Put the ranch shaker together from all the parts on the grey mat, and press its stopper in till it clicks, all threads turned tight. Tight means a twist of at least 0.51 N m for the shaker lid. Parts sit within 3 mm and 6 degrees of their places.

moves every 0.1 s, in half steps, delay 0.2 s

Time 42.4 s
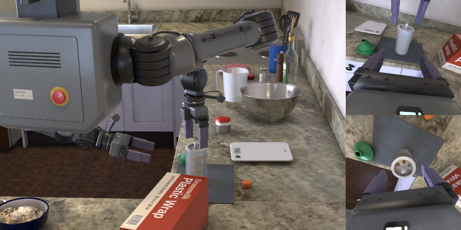C519 R517681690501600500542499409094e559579640 L480691693597525491491499400094e345642686

R489508587497464503500 L540506498502500501500
R487526602495454502500e429504580 L546510496
R487536606496448500500 L548514495
R488544604497446503500 L542516495
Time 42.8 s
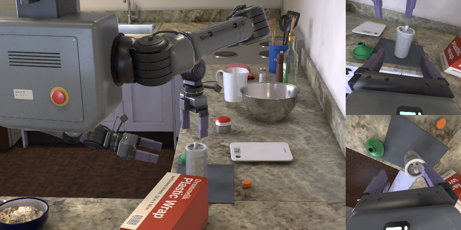C519 R516677703501600498557498418094e552578648 L488691692596525491491500400094e352644687

R489556592498450504500 L535516496500502500500
R490566575499464502500 L526514496
R493568554500478500500 L521510498
R496560529500486500500e452556520 L514508498
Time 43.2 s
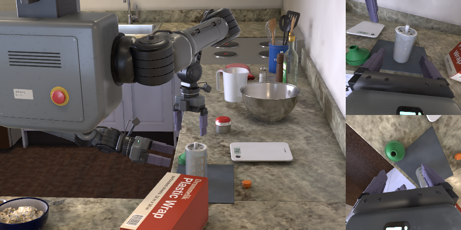C519 R513687725500600495584497446094e533583666 L498695691596525491490500400094e362646686

R500548509 L512504499
R502530501500498500500
R502514501 L503500499
R502506501
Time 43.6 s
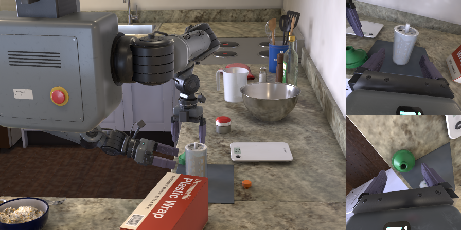C519 R512699733500600494590497457094e520595672 L501696691596525490490500401094e366647686

hold
R500502500 L500500500
hold
hold
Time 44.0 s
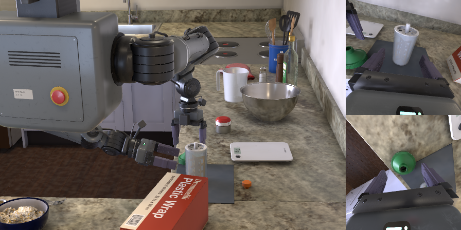C519 R512702733500600494590497457094e520596672 L502696691596525490490500400094e366647686

hold
R501510498
R501522498
R499538497
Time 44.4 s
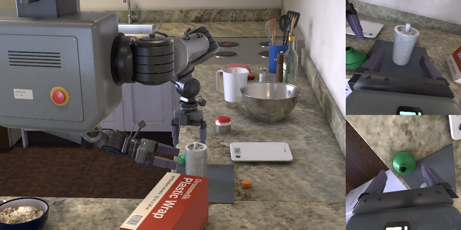C519 R512702733500600494590497457094e520596672 L502696691596525490490500400094e366647686

R498548499501500503500
R498548499
R501540498500500500460e479542497
R501526498500500500460
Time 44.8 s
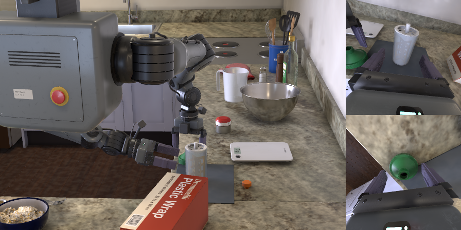C519 R512711732499600494590498457094e517602672 L502696691596525490490500400094e366647686

R501514498500500500460
hold
R499502502500500500460
R500502500500500500490
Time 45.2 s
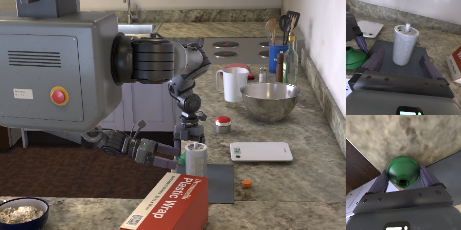C519 R512716732499600494590498457081e514608671 L502696691596525490490500400094e366647686

R500502500500500500490
R500500500500500500490
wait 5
R500488500500498500500 L513504499
R499470497500492500500 L528510497500498500500
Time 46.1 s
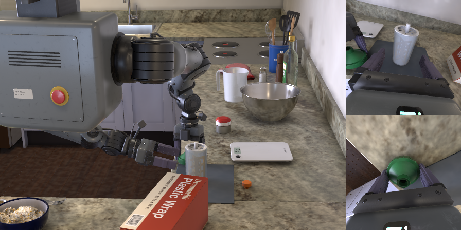C519 R512716732499600494590498457080e514608672 L502696691596525490490500400094e366647686

R503444493502478501500 L549514494
R506426483503464503500 L561516492
R507412464505446504500 L564516494
R505412450506432505500 L557514495499500497495
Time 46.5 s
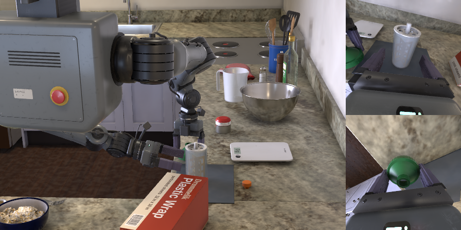C519 R512710731500600495594499465080e519602671 L507698690596525491491500400094e372649684

R505426445509416504500 L539510496
R504444447509404504500e567440449 L521506498
R503450444510402502500e559454447 L505502502501498503500
R506452439511402500500e554450443 L501500503501498503495
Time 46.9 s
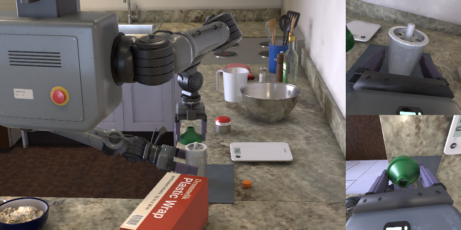C519 R514691722498600500599501516080e538584662 L520701689597523491490500400094e385650681

R508452433512400499500e559462432 L500498500500500500500
R509456432512400497500e556474429 L501500498500500500495
R506464439514400493500e550490433 L500500500500500500500
R505474445513402491500e544494436 L500500500500500500495
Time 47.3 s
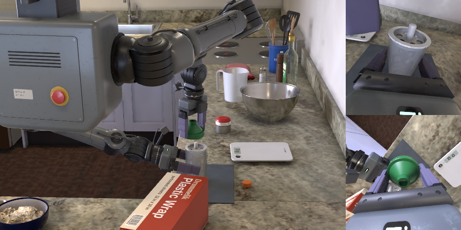C519 R515680709496600507561497580080e551574649 L520701689597524491491500400084e386650681

R506486443510416492500e538504440
R507498442510434493500e536518439 L500500500500500500495
R506518457507452494500 L500500500
R504534476503468497500 L500500500500500500495
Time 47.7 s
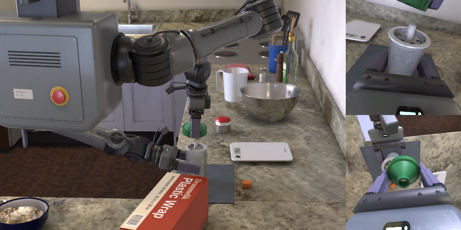C519 R516674697494599513500487599080e561572634 L520701689597525492491500400074e386650681

R501530492501484498500
R501518498 L500500500500500500495
R499508502
R500504500
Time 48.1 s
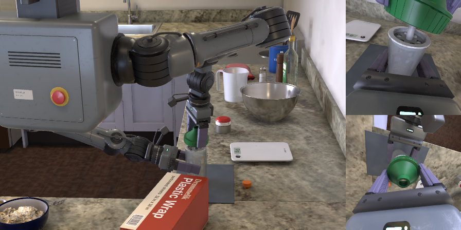C519 R517679689493599516467483593080e565576629 L520702689597525491491500400072e386650681

hold
hold
hold
R499508497
R501514494501500498500
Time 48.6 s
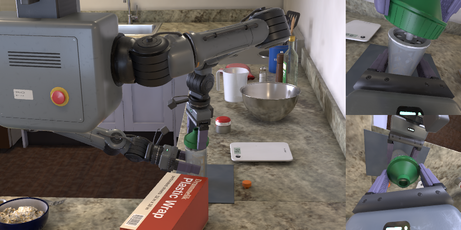C519 R517680689493599516467483593080e565577629 L520702689597525491491500400072e386650681

R502514496
R501508503
R497504507
R496502509
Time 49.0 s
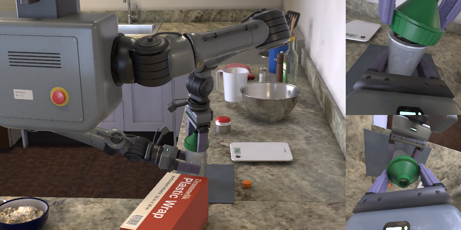C519 R517683688494599516467483593080e565578629 L520702689597525491491500400072e386650681

R497504507493500497500
R499506506483500494500
R498508505481500494500
R498508504483500494500
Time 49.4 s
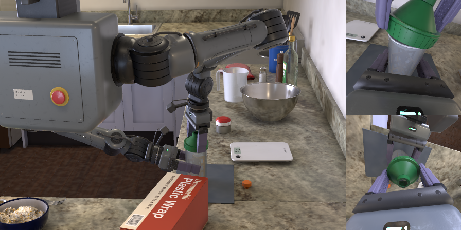C519 R517684689495599513467486593080e563578633 L520701689597524492492500400072e386650681

R500508500489500495500
R501508498
R502506496
hold
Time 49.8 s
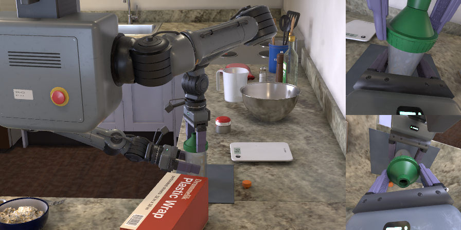C519 R517685690500600499467500594080e557577642 L520701689597524492492500400072e386650681

hold
R500504500500544500500
R500504500500588500500
R500504500500602500500e503512497
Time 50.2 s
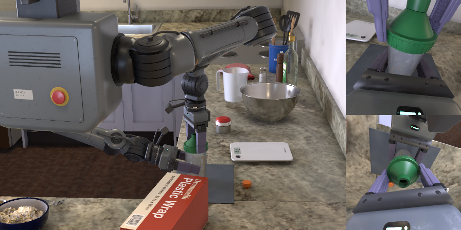C519 R517686689500600500467500594080e557577642 L520702689597525492491500400072e386650681

R503504499500604500500
R501504498500606500500
R501504498500606500500
R500504500500606500500
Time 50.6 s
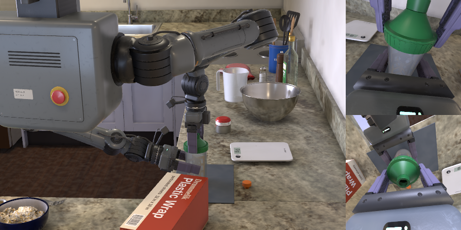C519 R517686690500600500536500593080e558580641 L520702689597525491491500400072e386650681

R500504500498606499500 L501500498498500499500
R500504500500606500500e501512498
R501504498500604500500 L501500498
R501504498500604500500
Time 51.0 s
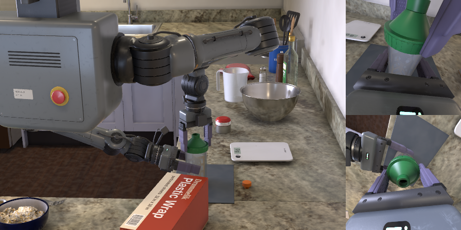C519 R517686690500600500592500539080e560584639 L520702689597524491491500400072e386650681

R501504498500606500500
R501504498500606500500
R500504500500606500500e501510498 Le499500502
R500504500499606502500
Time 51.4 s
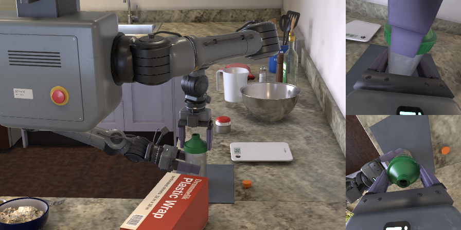C519 R517686689500600500596500472080e560587638 L520702689597524491491500400072e386650681

R500504500499606502500
R501504498500606500500
R500504500500604500500e501510498
R500504500500604500500e499496502
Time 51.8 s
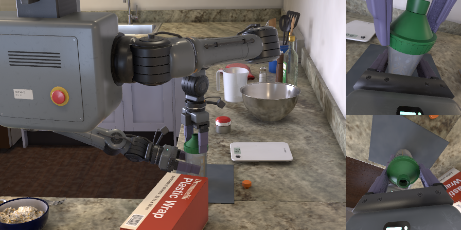C519 R517686690500600500538500407080e561590638 L520702689597524491491500400072e386649681

R500502500500606500500e499492502
R500504500500606500500
R500502500500606500500
R500502500500604500500e500500500
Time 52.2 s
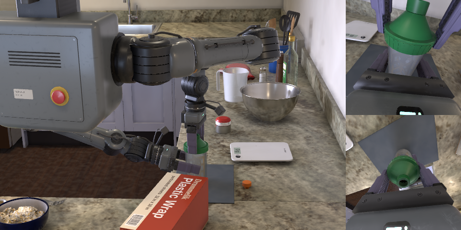C519 R517686689500600500461500408080e561590638 L520702689597524491491500400072e386649681

R500502500500604500500e498490504
R500502500500604500500
R500502500500604500500e502510496
R500502500500604500500
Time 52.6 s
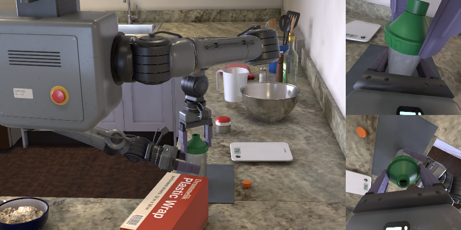C519 R517686689500600499407500464080e561591638 L520702689597524491491500400072e387649681

R500502500500596500510
R500502500500560500509
R500502500500522500500
hold
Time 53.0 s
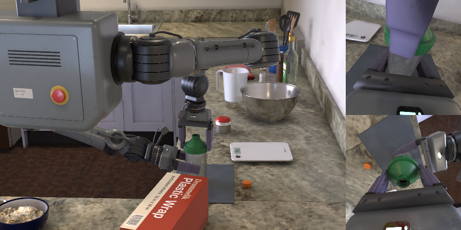C519 R517687689500600499408500539080e561593637 L520702689597524491491500400072e387649681

R500500500502492501500e499492502
R501500498502454501500 Le498506499
R501500498500416500500
R500500500500398500500e497490507
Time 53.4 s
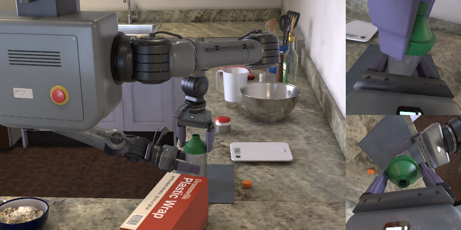C519 R517687690500600500411500546089e561593637 L520702689597524491491500400072e387649681

R500500500500396500500
R500500500500396500500
R500500500500396500500e497482507
R500500500500396500500
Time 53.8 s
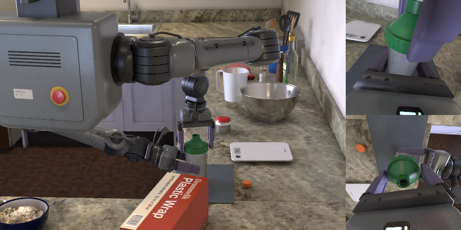C519 R517687690500600500403500477089e561591638 L520701689597524491491500400072e386650680

R500500500500396500500
R500500500500396500500
R500500500500396500500e498482505
R500500500500396500500
